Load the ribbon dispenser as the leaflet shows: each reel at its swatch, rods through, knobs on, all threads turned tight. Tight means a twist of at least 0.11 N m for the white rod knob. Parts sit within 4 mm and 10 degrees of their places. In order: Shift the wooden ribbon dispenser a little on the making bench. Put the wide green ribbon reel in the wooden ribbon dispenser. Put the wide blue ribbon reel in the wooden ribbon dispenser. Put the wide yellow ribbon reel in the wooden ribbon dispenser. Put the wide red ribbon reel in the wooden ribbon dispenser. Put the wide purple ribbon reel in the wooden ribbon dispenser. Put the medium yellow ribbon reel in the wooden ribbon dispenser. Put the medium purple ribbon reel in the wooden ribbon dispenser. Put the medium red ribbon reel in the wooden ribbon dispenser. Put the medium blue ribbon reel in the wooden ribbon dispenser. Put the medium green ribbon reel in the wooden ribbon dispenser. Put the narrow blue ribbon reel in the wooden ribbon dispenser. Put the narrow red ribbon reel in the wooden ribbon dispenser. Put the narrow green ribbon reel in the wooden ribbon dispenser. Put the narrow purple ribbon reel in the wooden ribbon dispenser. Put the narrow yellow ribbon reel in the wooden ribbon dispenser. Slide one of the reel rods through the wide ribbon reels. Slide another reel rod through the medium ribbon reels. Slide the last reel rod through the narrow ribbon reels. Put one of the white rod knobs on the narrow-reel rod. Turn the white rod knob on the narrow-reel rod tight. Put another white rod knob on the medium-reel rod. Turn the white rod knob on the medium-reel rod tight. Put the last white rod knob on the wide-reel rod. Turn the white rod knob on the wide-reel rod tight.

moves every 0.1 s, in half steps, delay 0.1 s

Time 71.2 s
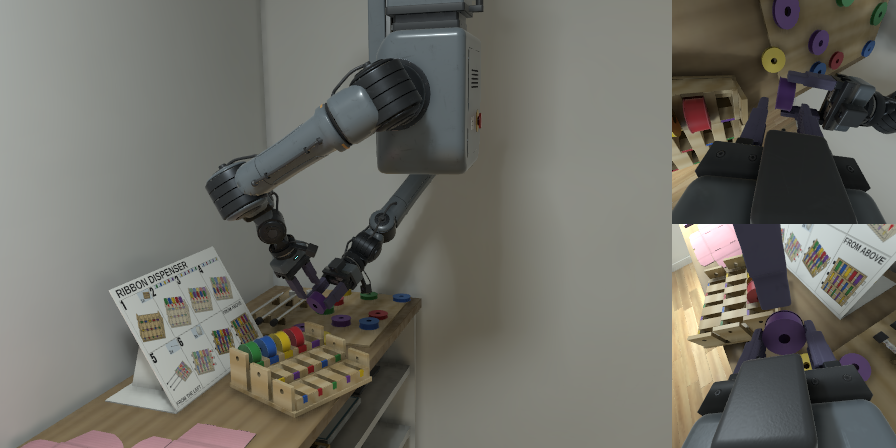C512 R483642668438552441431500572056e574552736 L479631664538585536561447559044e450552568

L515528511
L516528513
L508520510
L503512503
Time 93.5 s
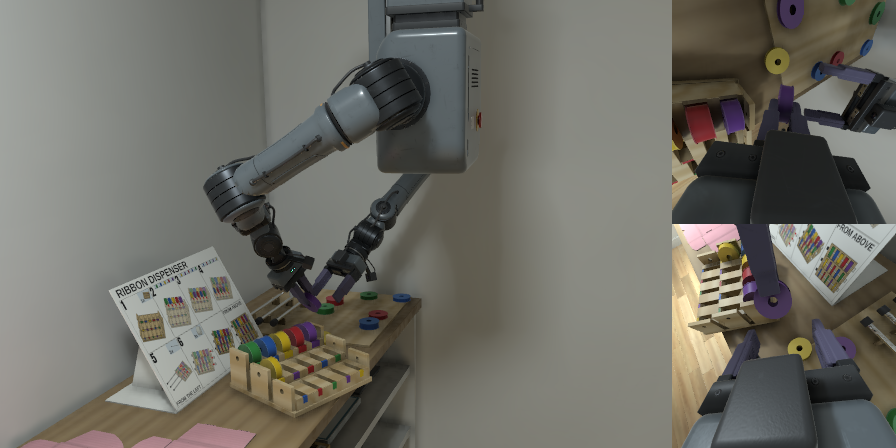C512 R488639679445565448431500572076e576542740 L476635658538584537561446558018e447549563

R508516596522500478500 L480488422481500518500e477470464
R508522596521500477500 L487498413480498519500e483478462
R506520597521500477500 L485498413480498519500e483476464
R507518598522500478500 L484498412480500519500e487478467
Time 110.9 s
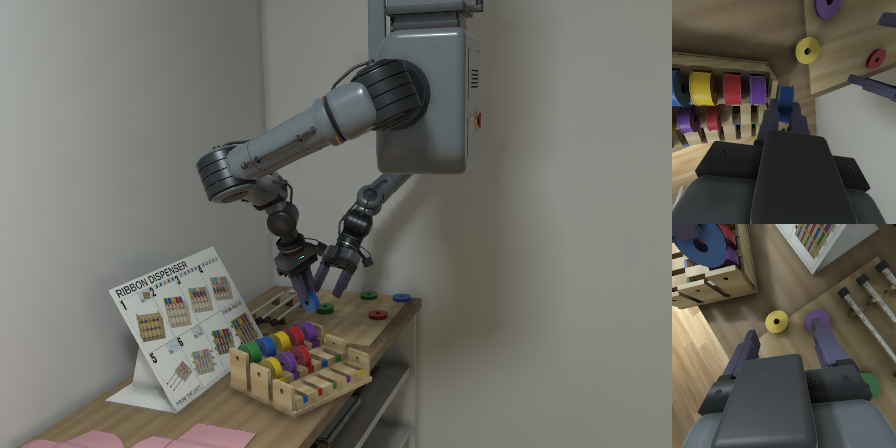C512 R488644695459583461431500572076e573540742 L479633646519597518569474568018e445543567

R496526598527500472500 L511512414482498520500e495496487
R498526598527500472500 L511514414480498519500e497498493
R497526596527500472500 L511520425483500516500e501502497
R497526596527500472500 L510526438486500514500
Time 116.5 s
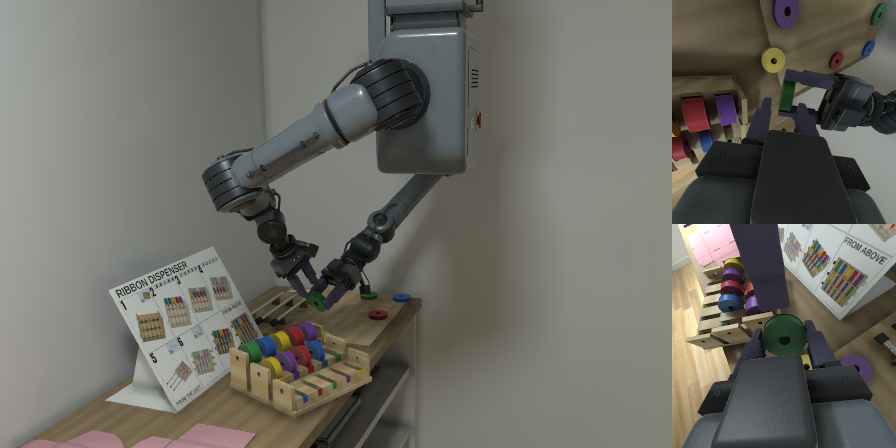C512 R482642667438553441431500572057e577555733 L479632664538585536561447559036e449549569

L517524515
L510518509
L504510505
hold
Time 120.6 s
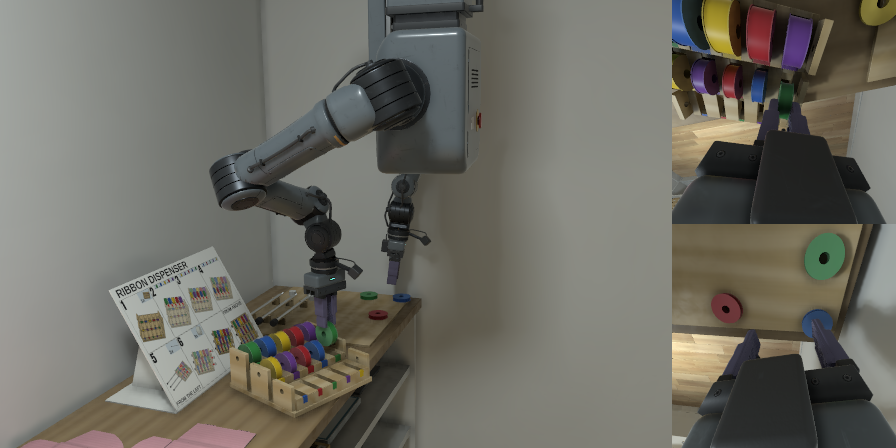C512 R542654756491600497520505598076e579517746 L490644630501600500571500571018e450549574

R529534545505512485500 L499504498
R514534520
R502526506
R501514502
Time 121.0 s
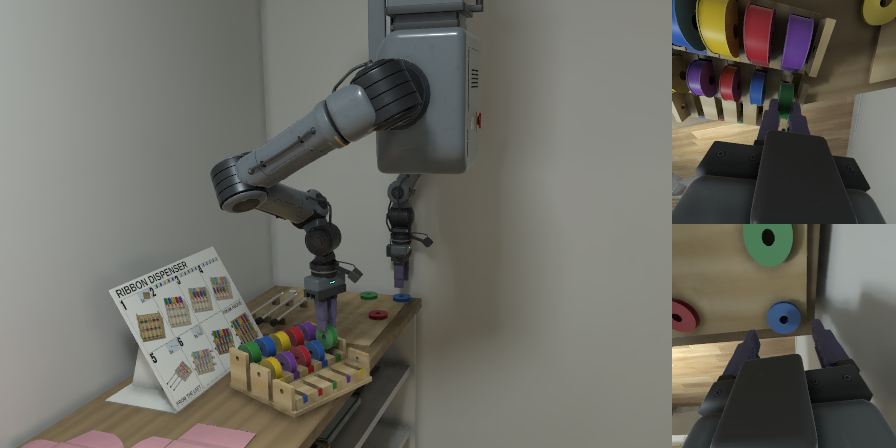C512 R548660764500600500528500596076e580526744 L490645630501600500571500571018e450549574

hold
hold
R500500500
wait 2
R499518498 L501506502
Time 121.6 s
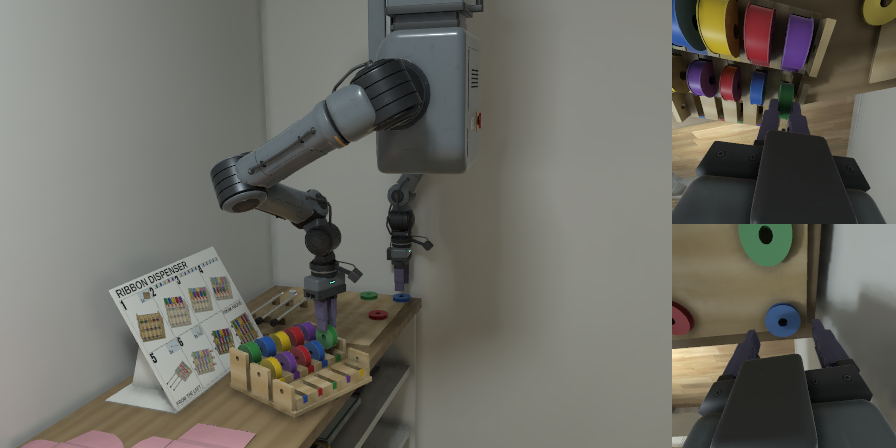C512 R548662764500600500528500596076e580527744 L490645630501600500571500571018e450549574

R499534496 L503512501
R498540494 L502520499
R497536499500500500460 L500526500
R500526500500500500460 L501526502
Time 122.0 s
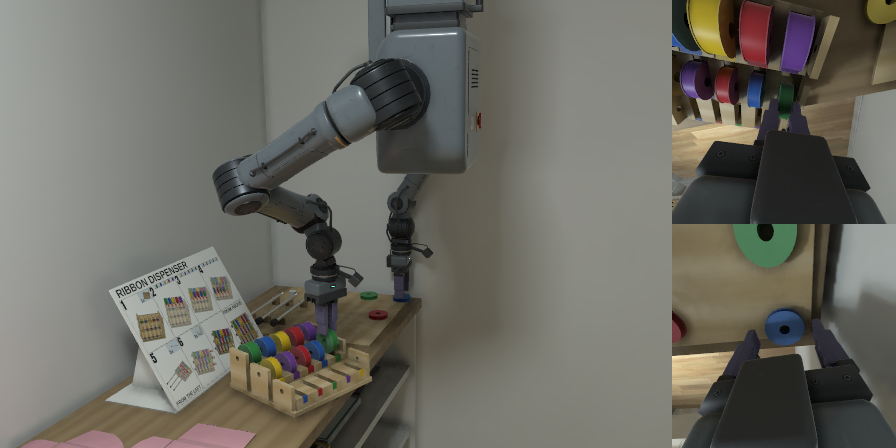C512 R547669763500600500528500596076e580536741 L490650630501600500571500571018e452551574

R502516499500500500460 L500520500
R501508502 L500510500
L500504500
R500500500500500500460
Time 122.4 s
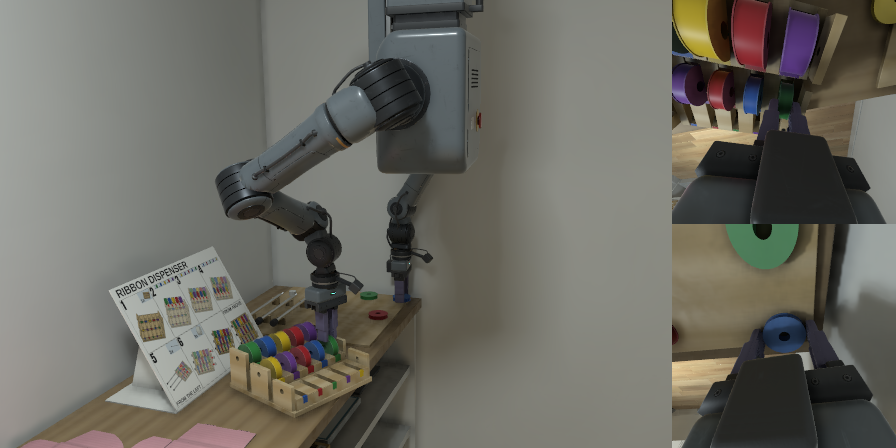C512 R547672763500600500528500596057e580538741 L490652630501600500571500571018e453553574

R500500500500500500490 L500500500
R500500500500500500490
R500500500500500500490
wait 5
R500472500 L500500500500500500510
R499444498500496504500 L500500500500500500508
R493430492497488514500
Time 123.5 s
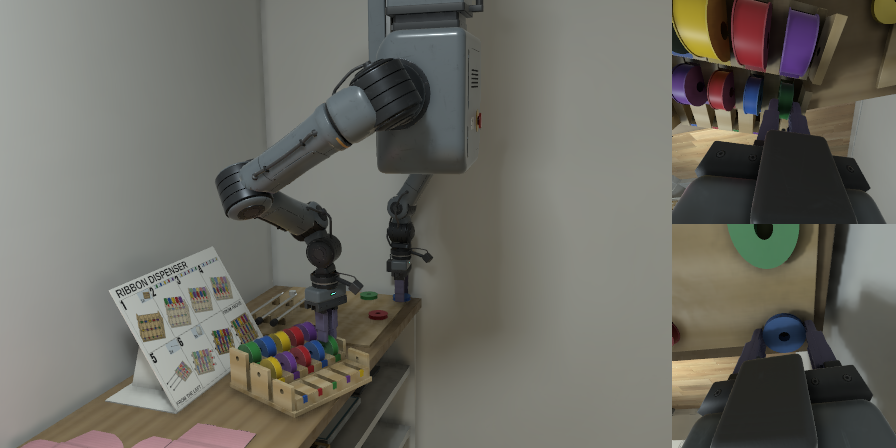C512 R547668763499600500527500596057e581531743 L490652630501600500571500571018e453553574

R481432473494480522500
R463450444493476525500
R447474420493476526500
R442488409493476526500
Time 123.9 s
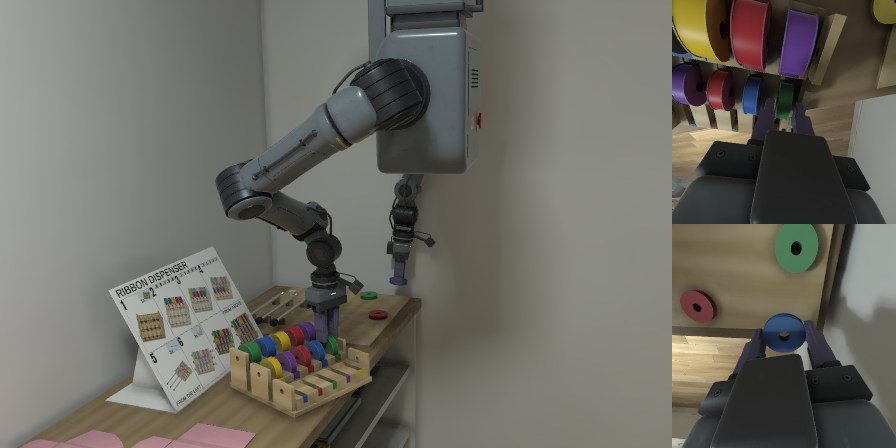C512 R541655755484599495512507599057e579516746 L490652631501600500571499571026e453553574

R441488412493478526500 L500498500
R440486414493478526500 L500486500e493488505
R441486412493476526500 L500472500500500500504
R438486410493476526500 L495466509504500499500
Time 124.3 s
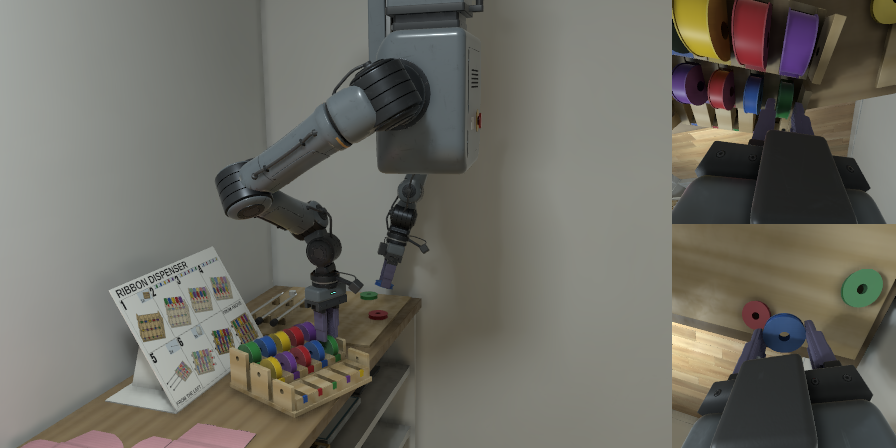C512 R528652735467593486493512599057e579517746 L490650630501600500571500571026e451551574

R439486412493476525500 L495464519506500493500
R439486412493476526500 L490464530509500490500
R442488413493478526500 L488468539512502487500
R440488410493478525500 L484474547517502483500
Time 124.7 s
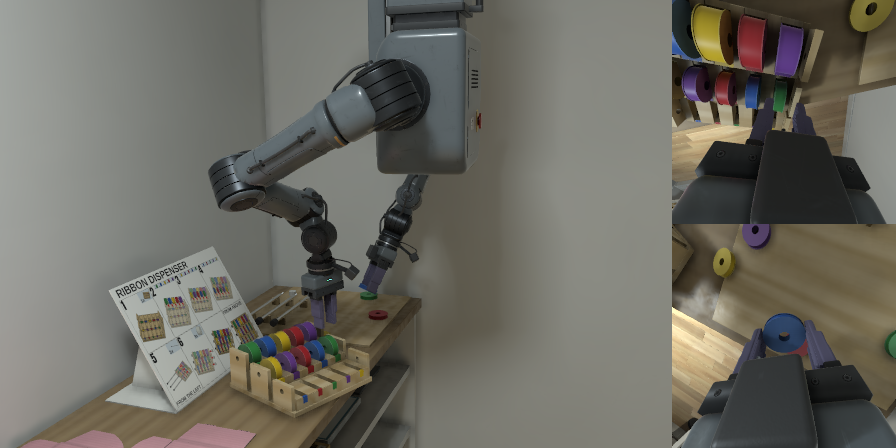C512 R515649716453584474472514595057e582524744 L488642635506600506571492570030e449548572

R438486410493476526500 L481478555519500482500
R439486412493476526500 L482480557519500482500
R442486413494478524500 L482480557519502482500e494494490
R441486412494478524500 L481480555520502481500e495494493
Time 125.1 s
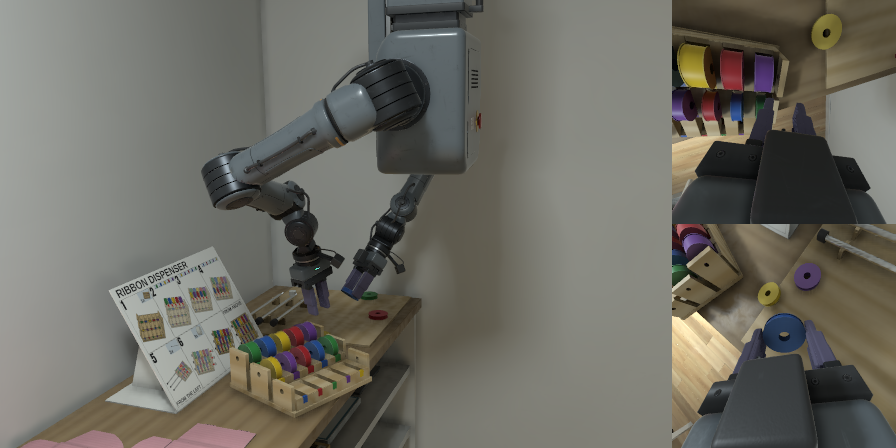C512 R502646696443573461454511588057e583536740 L485638647520596519569473567030e447547568

R441486412493476526500 L481478555520500479500
R442488413493476526500 L484480552519500482500
R443486417494478524500 L484484547516500485500
R453488431495482519500e475546482 L487486538512500487500
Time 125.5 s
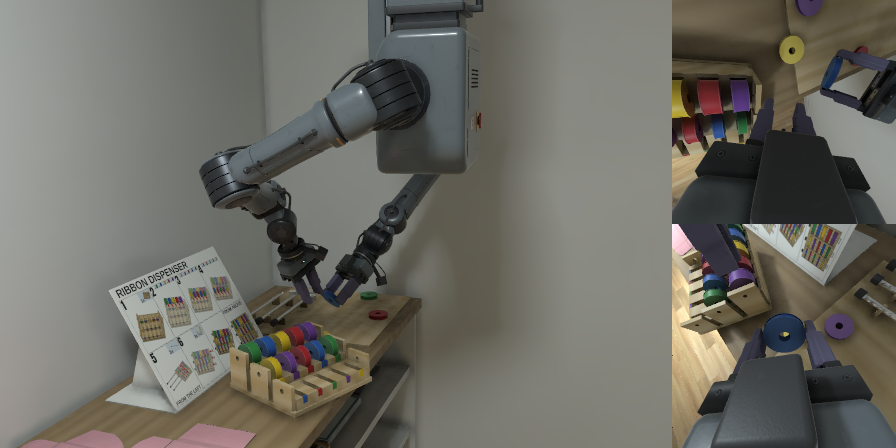C512 R489644677439559448437504578057e581550734 L481633659533589531564455562030e447547568

R467492451497486514500 L492490529509500490500
R484496476 L498494516507500495500
R497498493
R500500500498500501500 L500500500
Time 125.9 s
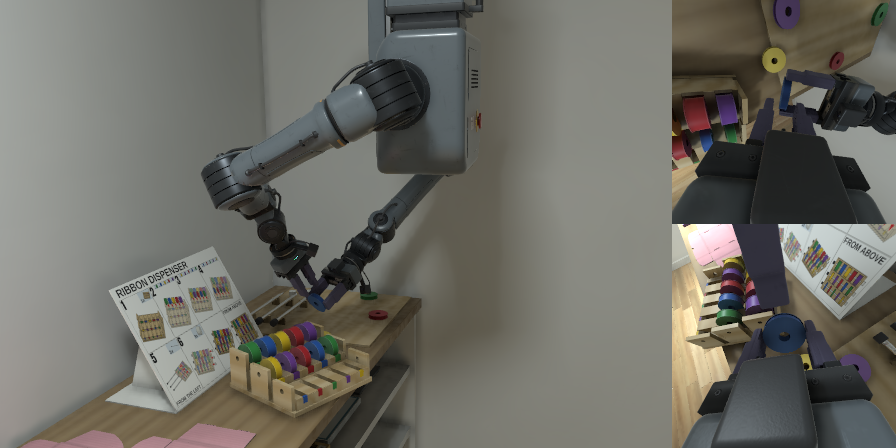C512 R483642668438553441431500572057e578555732 L479631664538585537561447559030e447548569

hold
hold
L509520507
L517538515
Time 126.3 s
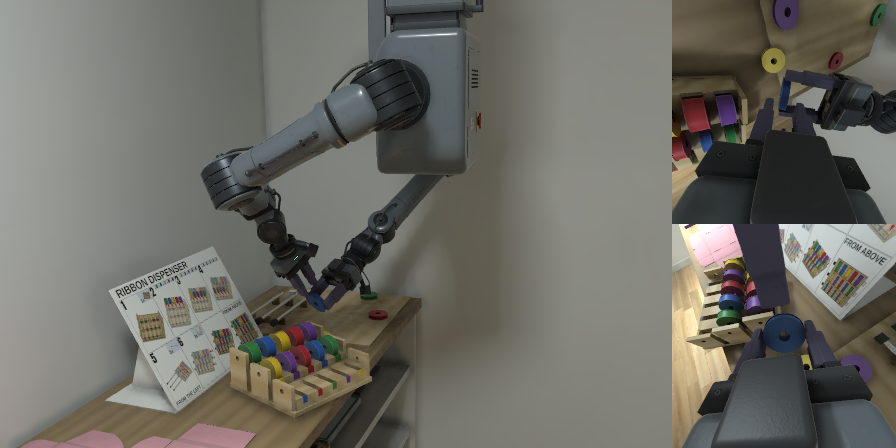C512 R483642668438552441431500572057e578555732 L479632664538585537561447559030e448548569

L519538514
L511526511
hold
L501504502
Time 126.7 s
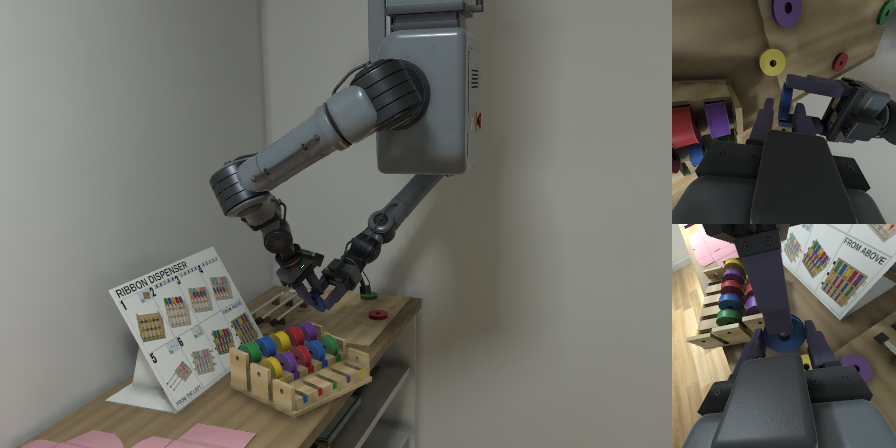C512 R483642668438552441431500572057e578555732 L482639667538585537561447559030e451552573

L500500500500500500470
hold
hold
hold
hold
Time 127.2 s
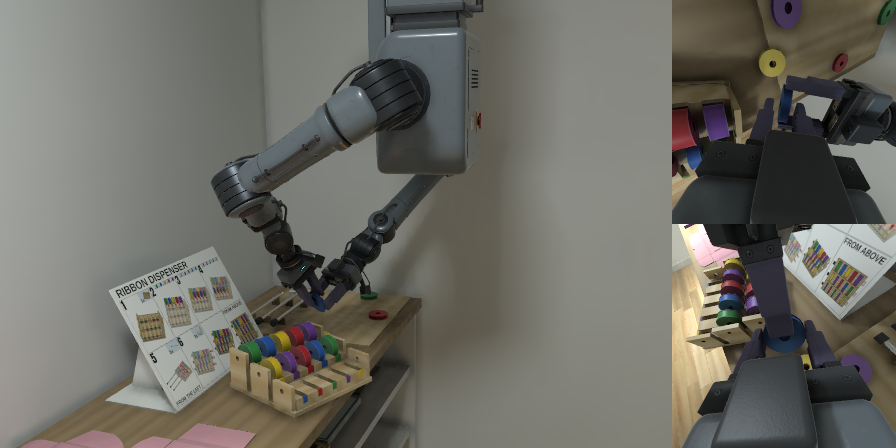C512 R483642668438552441431500572057e578555732 L482639667538585537561447559025e451552573

hold
hold
hold
R500500500500500500519
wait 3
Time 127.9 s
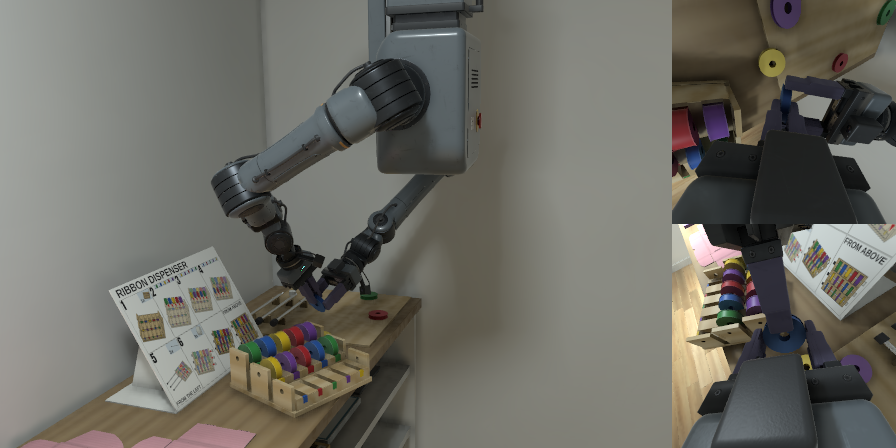C512 R483642668438552441431500572057e578555732 L482639667538585537561447559012e451552573

hold
hold
R503496503502500499500 L497498499
R517486515508500493500 L491488493497500503500
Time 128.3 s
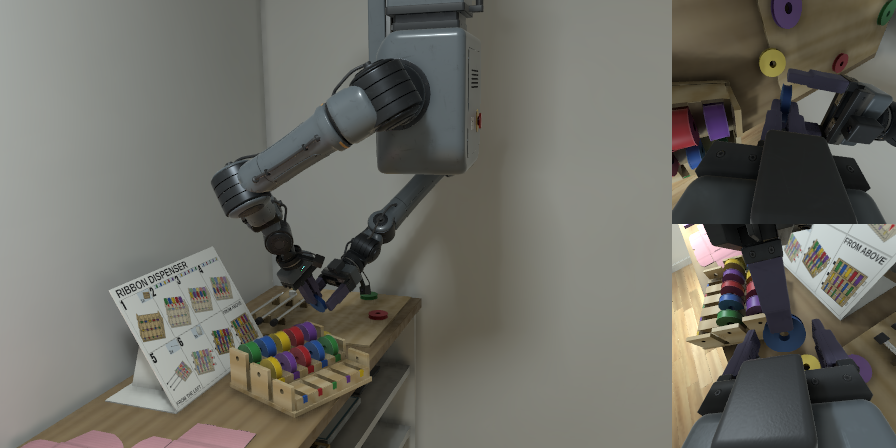C512 R483642668438552441431500572076e578554733 L482639667538585537561447559012e451552573

R531480529514500486500 L483476483495500504500
R543488549520500479500 L475466469492500507500e475468482
R551502564522500474500 L474466452489500511500e472464473
R555514573526500473500 L478478435489500511500e476474460
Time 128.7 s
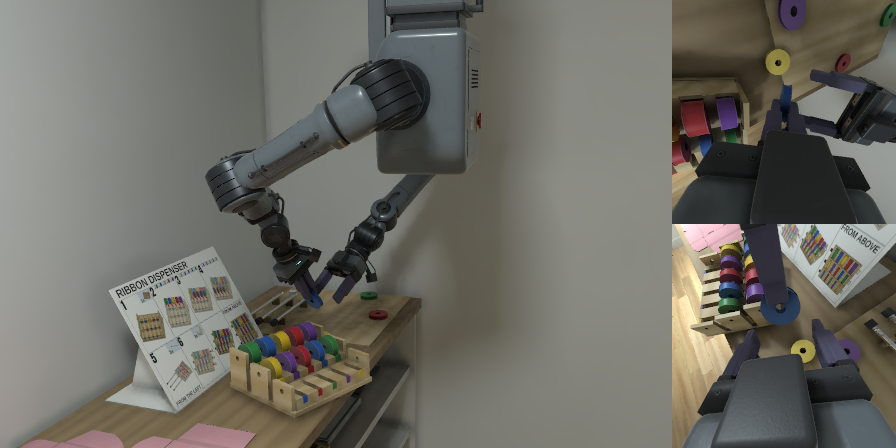C512 R490639676446566448431500572076e579542739 L478633662534588533564453561012e447546568

R556524575526500473500 L489496423488500509500e481486452
R555528573526500473500 L494508414488500509500e486492448
R556526575527500472500 L496512413489500511500e488492449
R556526575527500472500 L494512414489500511500e489490451
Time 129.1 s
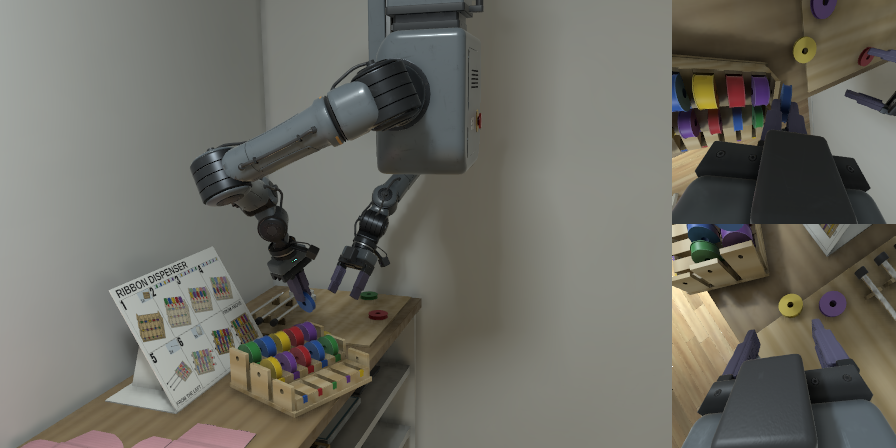C512 R503644692461585463431500572076e578532743 L475633644527593525567463565012e443543557

R556528575526500473500 L494512416489500511500
R556526575526500473500 L496510413487500512500
R556526575527500472500 L496510413487500512500
R555526573527500472500 L494512414489500511500
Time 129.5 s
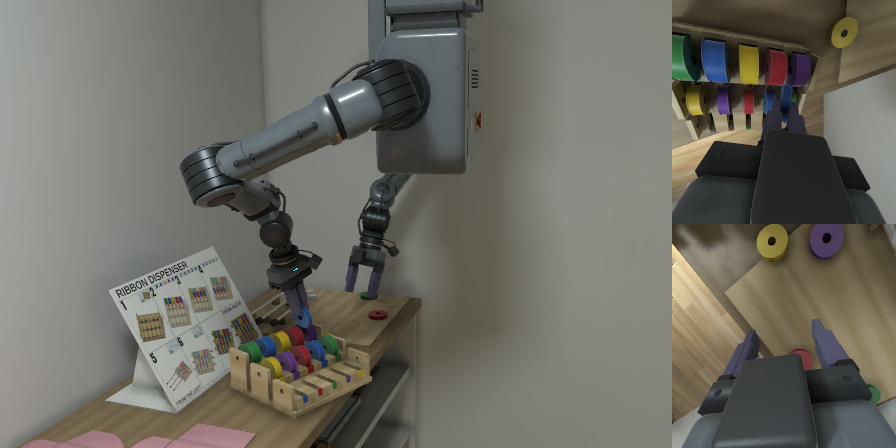C512 R515650709480596482431500572076e578530744 L474635626518597517569475568012e442542546

R553528569526500473500 L494512414489498511500e499490453
R541534555519500477500 L496512413489498511500e499488455
R527538536513500484500 L494510414489500511500e502490456
R514534518 L496510413487500512500e504492455
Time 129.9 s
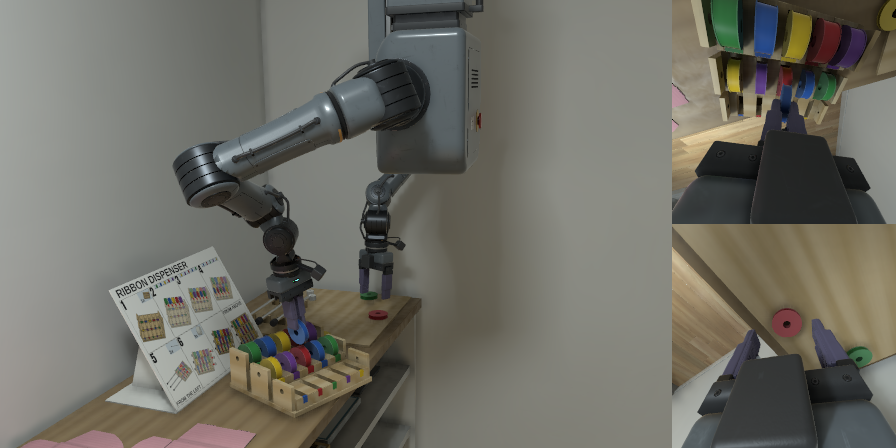C512 R525657723498600498431500572076e576535743 L473638607510599510570486570012e442540535

R504526505 L494512416489500511500e506492457
R502516499 L497520428491500510500
L495526439492500507500
L498538462493500505500
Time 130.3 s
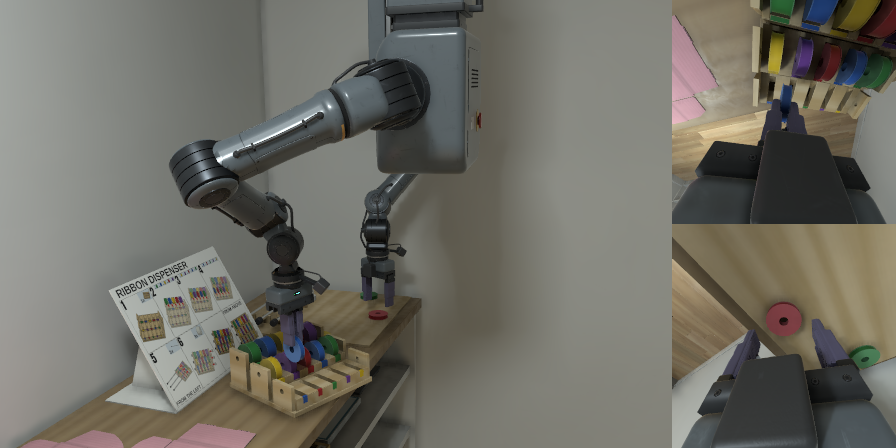C512 R526662724500600499431500572076e576538742 L472641589502600502571497570012e443539526

L499548481
L501544493
L499530498
L499516503
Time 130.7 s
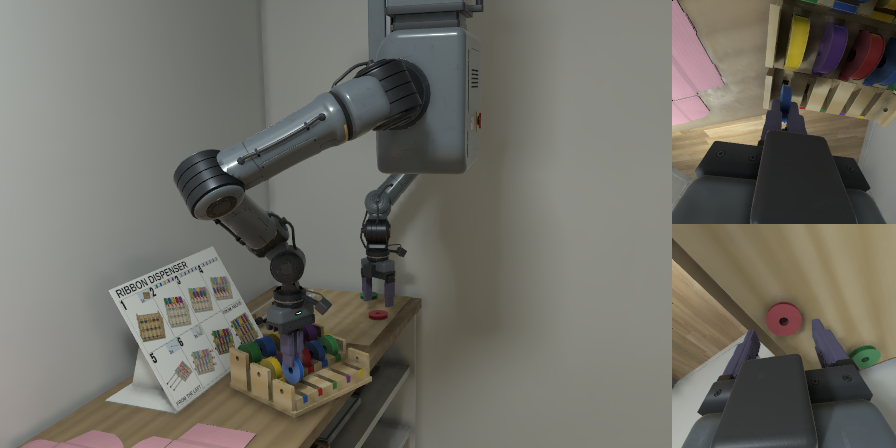C512 R526662724500600500431500572076e576538742 L472650585501600500571500570012e446544526

hold
hold
hold
R498518501 L502504499
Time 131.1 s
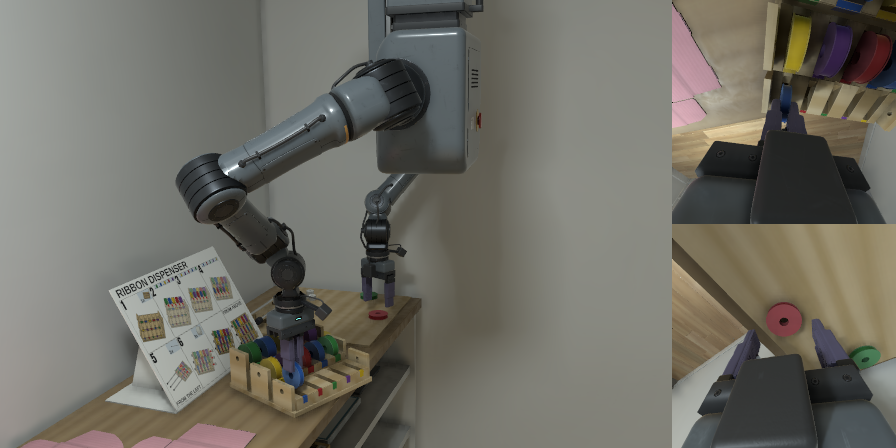C512 R526662724500600500431500572076e576538742 L472651586500600500571500570012e446544526

R497534499 L503512501
R499540496 L502522499
R500536500502500499460 L500526500
R501526502502500499460 L500524500
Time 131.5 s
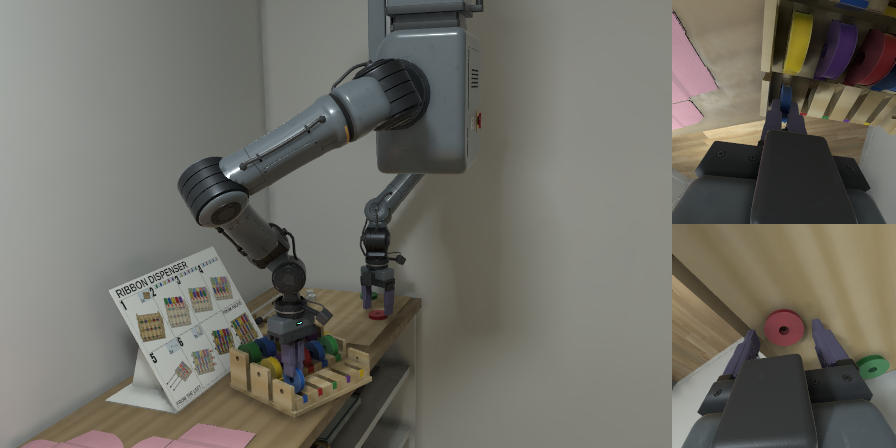C512 R526669724500600500431500572076e575544739 L472656586500600500571500570012e447547527

R500516500500500500460 L500520500e500506506
R500506500500500500460
R500502500500500500460
R500502500500500500490 L500500500
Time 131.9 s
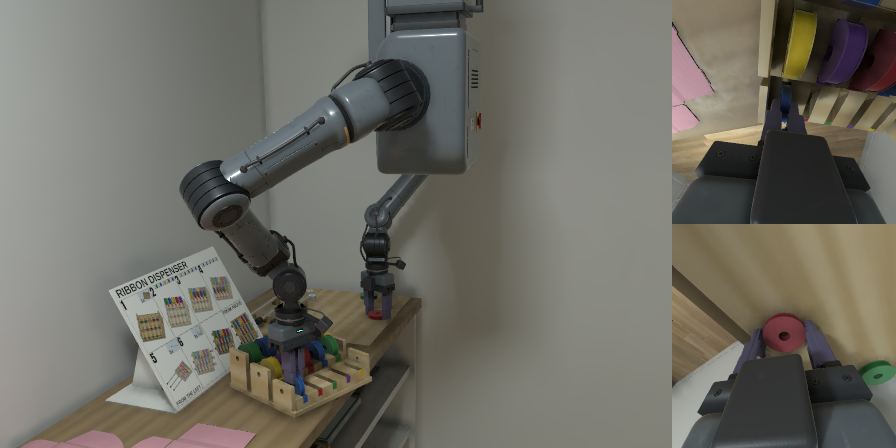C512 R526671724500600500431500572057e575546738 L472658586500600500571500570012e447548527

R500500500500500500490
R500500500500500500490
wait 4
R500478500499500503500 L500500500500500500510
R499452498496500506500 L500500500500500500508
R496434495489500511500
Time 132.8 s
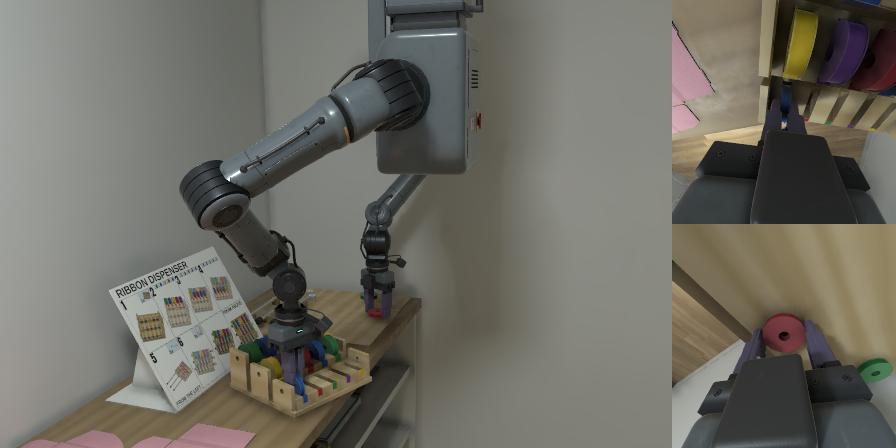C512 R526666724498600499431500572057e576541740 L472658586500600500571500570012e447548527

R487428484480500519500
R469444461475500525500
R451466438474500527500
R441478422474500527500
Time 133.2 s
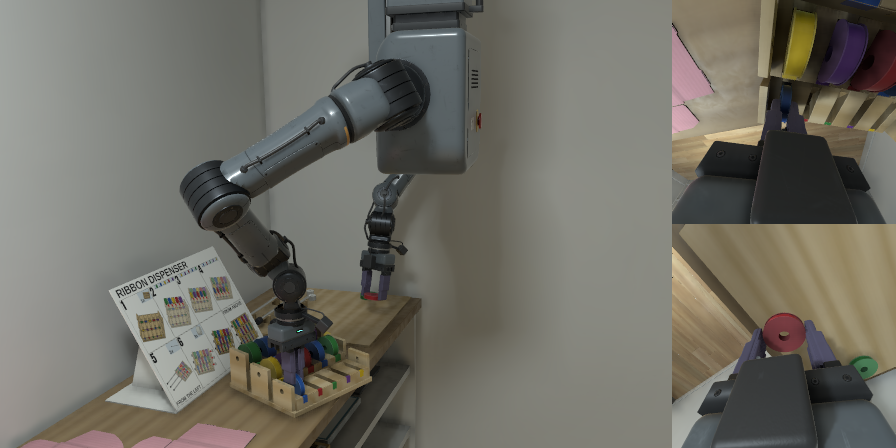C512 R519654715482597483431500573057e578530744 L472658586500600500571500570012e447548527

R441480422476500527500 L500496500
R442480424475500525500 L500480500
R441480422474500526500 L500462504500500500510
R439480423476500527500 L501454525503500497500
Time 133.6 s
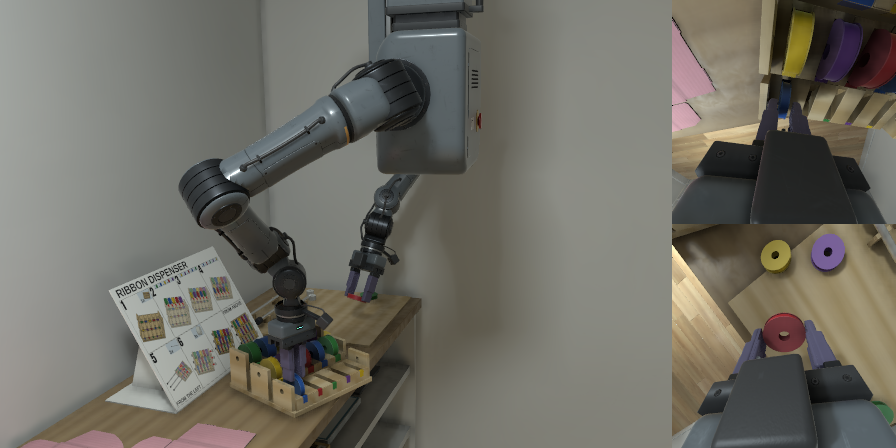C512 R507650698464586465431500572057e579534742 L472654586500600500571500570020e446546527

R440480425476500527500 L506456552508500493500
R440480425476500527500 L507464577511500489500e487490538
R442480424476500527500 L507472594514500486500e490496549
R442480424474500526500 L508476600514500486500e492502551
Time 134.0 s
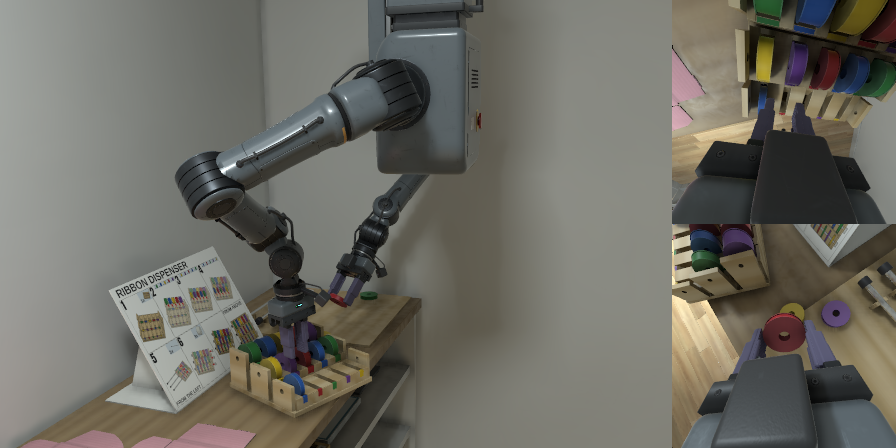C512 R493646681448570451431500572056e580544738 L474646602508599508571489570030e444544534

R445480427475500525500 L510478600513500484500e497506551
R455484442482500520500 L510478600515502483500e498506550
R468490459488500513500 L508476600516502485500e500506549
R484496481492500507500 L508476602516500485500e502506553
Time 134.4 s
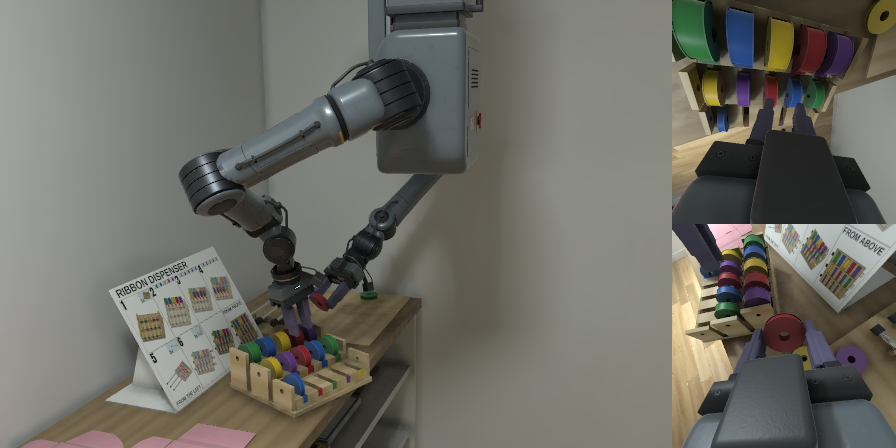C512 R484642668439554442431500572056e579555732 L475641624520596518569473567030e443545545

R496498495 L510476601514500486500
L510478601514500486500
L510478600516500485500
R500500500 L507476598516500485500e511504556
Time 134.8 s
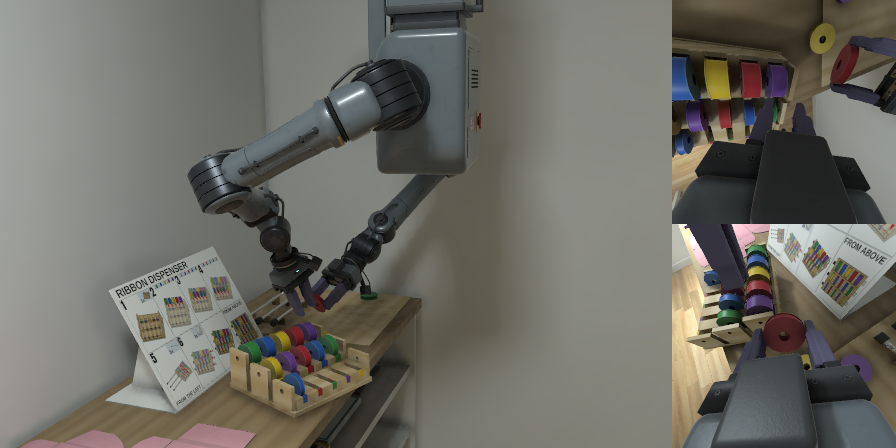C512 R483642668438552441431500572056e579555732 L478636646530591528565459564030e445547558

L506476597514502488500e512500558
L505482578512502491500e513502549
L506488553508500493500e511504532
L502494527e506502515
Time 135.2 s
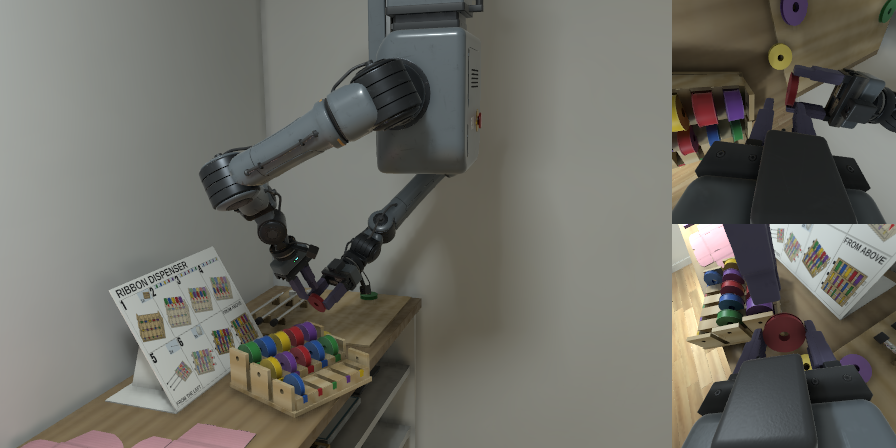C512 R483642668438552441431500572056e578555732 L479632663538586535562448559030e447547568

L500498506502500499500e501500502
L500500500
hold
L503504501
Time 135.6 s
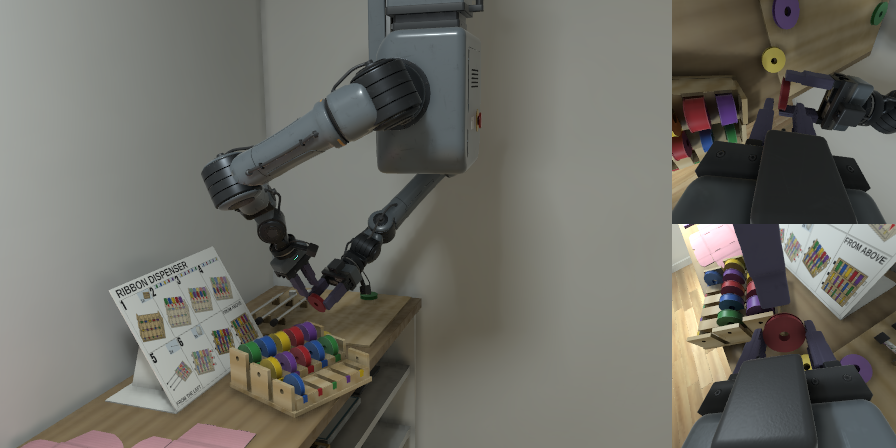C512 R483642668438552441431500572056e578555732 L479631664538585536562448559030e448547569

L509520507
L516534513
L517534515
L511526511
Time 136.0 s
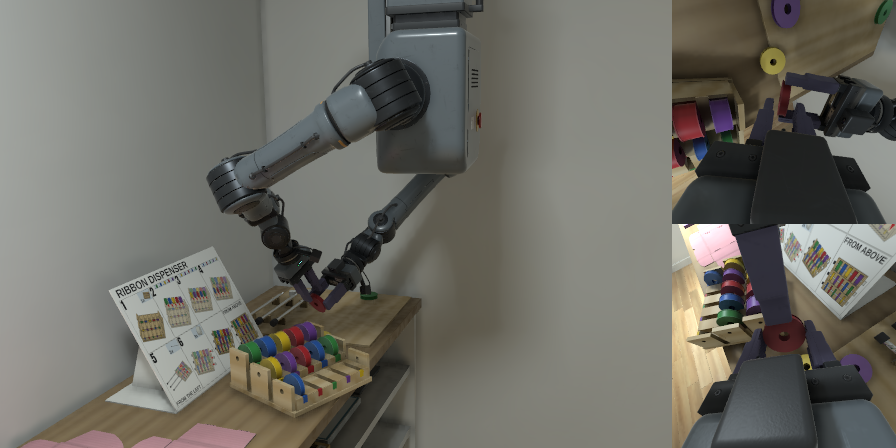C512 R483642668438552441431500572056e578555732 L482637666538585536562448559030e451551572

L504514505
hold
hold
L500500500500500500470
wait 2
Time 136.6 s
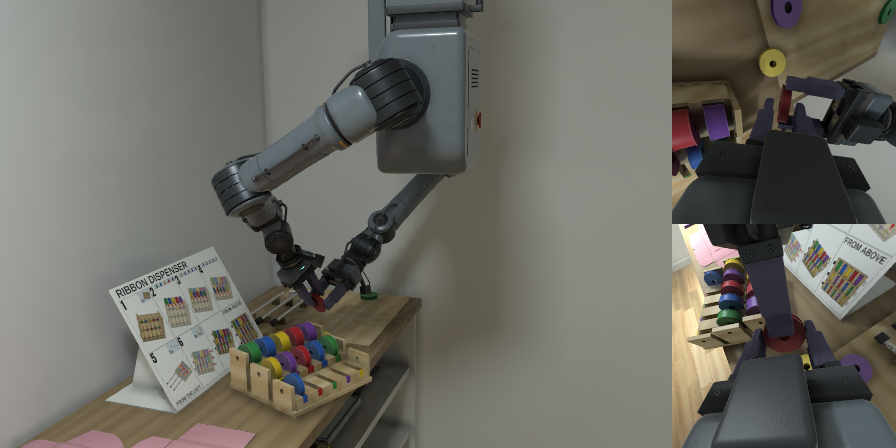C512 R483642668438552441431500572056e578555732 L482639667538585536562448559030e451551573

hold
hold
hold
R500500500500500500520
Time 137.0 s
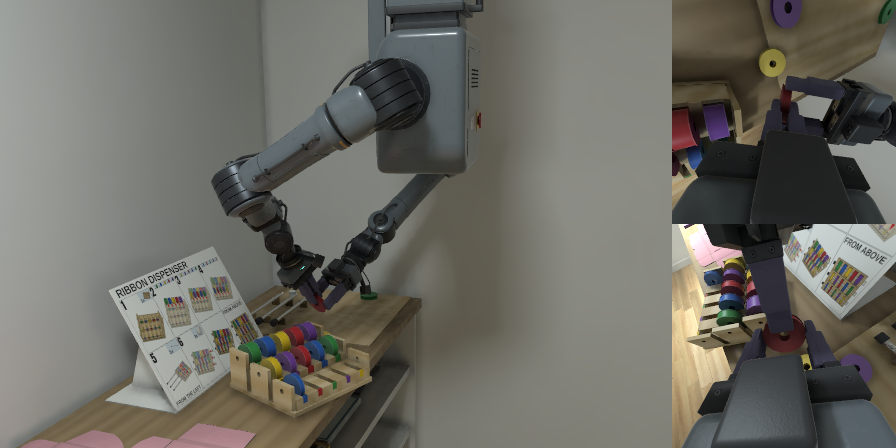C512 R483642668438552441431500572056e578555732 L482639667538585536562448559012e451551573

hold
hold
hold
hold
hold
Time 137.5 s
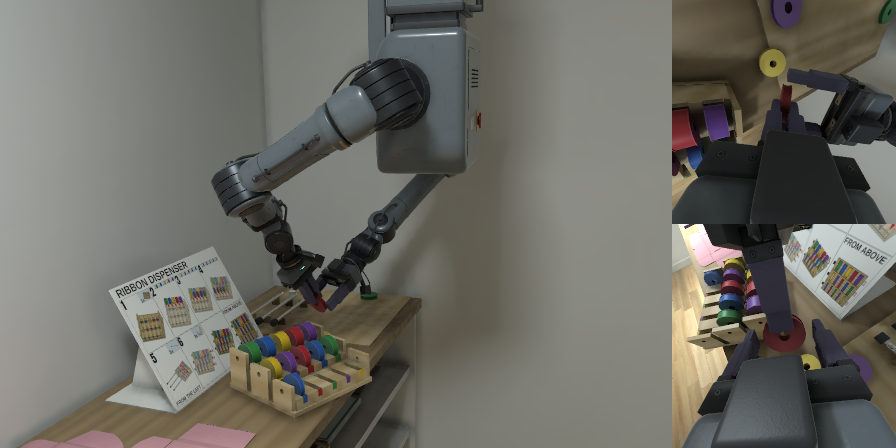C512 R483642668438552441431500572076e578555732 L482639667538585536562448559012e451551573

R503498503502500499500 L499498498
R516486517504504494500 L491488493498500501500
R531476535506508487500 L483474483495498504500
R538484562507512480500 L477464468491498510500
R539500581510516477500 L476466449487500512500e472464473
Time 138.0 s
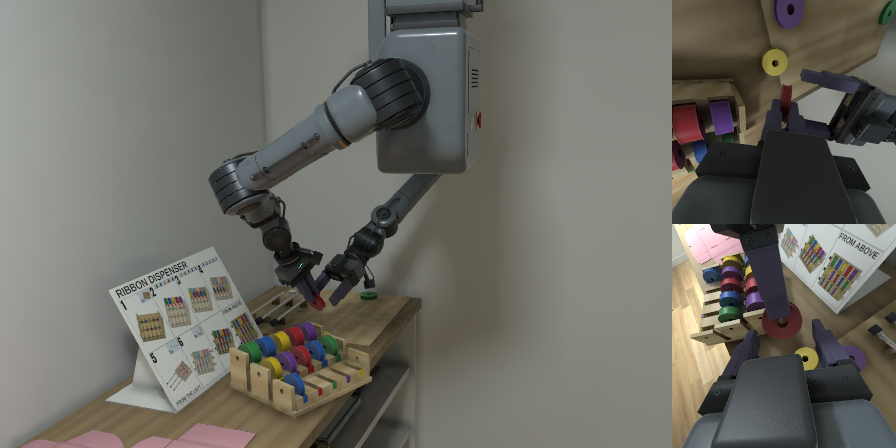C512 R488639673440558445434502575076e581546737 L480635664535587534562451560012e448548570

R534510592512518476500 L484482433487500512500e475472465
R533514594510516477500 L496500420487500512500e482486455
R534518596509516475500 L503510415487500512500e485492452
R532518597511516474500 L504512412487500512500
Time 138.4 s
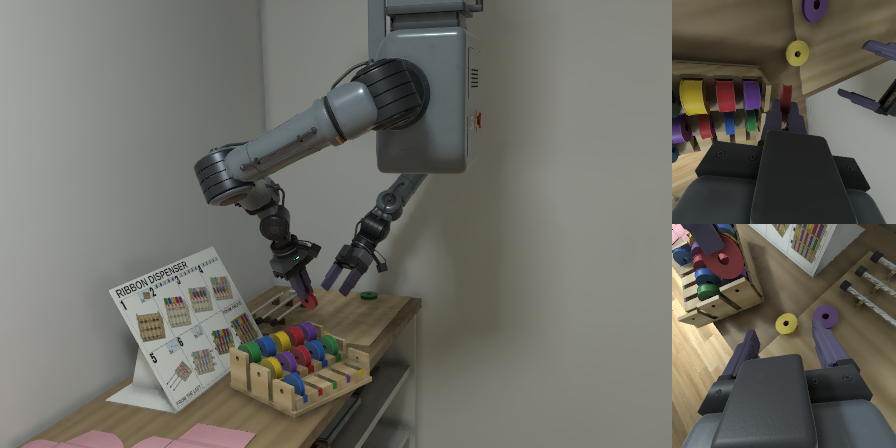C512 R495641694446573458445507583076e581533742 L477632649527593526566463565012e444544561

R532518595512516476500 L504512412487500512500
R532518597512516476500 L504512412487500512500
R533518599511518474500 L504514414488500513500
R532518597511518474500 L504514414488500513500e496492463
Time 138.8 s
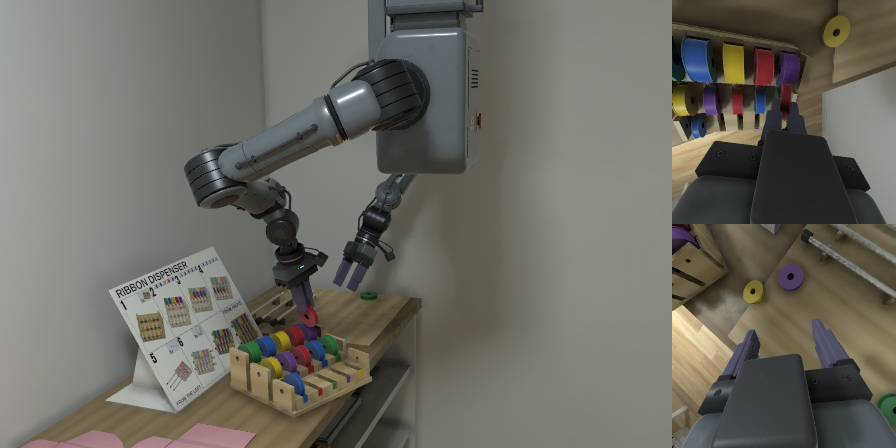C512 R503645715456585471458509590076e579526744 L478635629518597518569475568012e442544550

R534518596511516474500 L504512412487498512500e495488465
R532518597512516476500 L504512412487498512500
R532518597512516476500 L506514412487500512500
R533518594511516474500 L505514416487500512500
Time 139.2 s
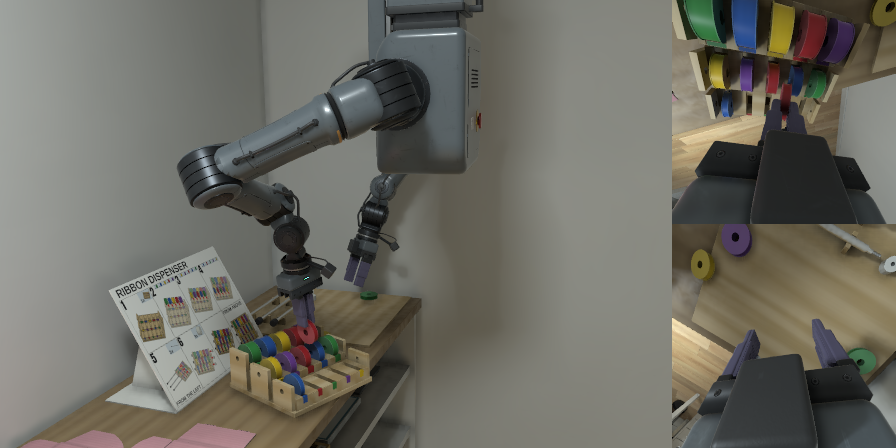C512 R510649737470594483472508596076e578525745 L479638610509599509570488570012e442542541

R532518595511516474500 L504518423487500512500
R532518597511516474500 L503526436490500508500
R532518597512516476500 L502538461494500507500
R530518591512516476500 L501548480e510518498
